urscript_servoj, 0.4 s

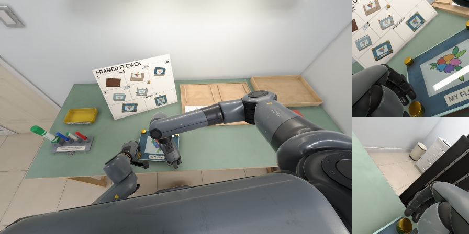R joints 56 31 -88 104 92 -87 -113, 308 -30 805, -1 2 -100, -96 -27 0, 30, tips 16 23 123, 26 70 125, 6 70 125, -13 40 66. L joints -19 41 -47 125 -20 -60 63, 352 149 807, -1 -1 -100, -100 -1 1, 30, tips 17 -23 123, 26 -70 124, 6 -70 125, -13 -40 67. Torso joints 729. Base. Head -9 57. Camera 119 -11 1470, 54 -8 -84, -16 -99 0
servoj([0.9770, 0.5328, -1.5336, 1.8164, 1.6104, -1.5138, -1.9655]) # right
rq_move(175) # right
set_thumb([0.016, 0.023, 0.123]) # right
set_index([0.026, 0.070, 0.125]) # right
set_middle([0.006, 0.070, 0.125]) # right
set_ring([-0.013, 0.040, 0.066]) # right
servoj([-0.3366, 0.7207, -0.8225, 2.1876, -0.3535, -1.0557, 1.0991]) # left
rq_move(176) # left
set_thumb([0.017, -0.023, 0.123]) # left
set_index([0.026, -0.070, 0.124]) # left
set_middle([0.006, -0.070, 0.125]) # left
set_ring([-0.013, -0.040, 0.067]) # left
set_torso([0.729])
set_base([0.000, 0.000, 0.0000])
set_head([-0.1561, 0.9960])

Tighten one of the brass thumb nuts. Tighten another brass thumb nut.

servoj([0.9702, 0.5394, -1.5277, 1.8102, 1.6147, -1.5084, -1.9444]) # right
rq_move(221) # right
set_thumb([0.017, 0.034, 0.123]) # right
set_index([0.025, 0.063, 0.125]) # right
set_middle([0.006, 0.059, 0.125]) # right
set_ring([-0.013, 0.040, 0.067]) # right
servoj([-0.3202, 0.7306, -0.8343, 2.1778, -0.3415, -1.0390, 1.0726]) # left
rq_move(222) # left
set_thumb([0.017, -0.034, 0.123]) # left
set_index([0.025, -0.059, 0.124]) # left
set_middle([0.006, -0.059, 0.125]) # left
set_base([0.000, 0.000, -0.0003])
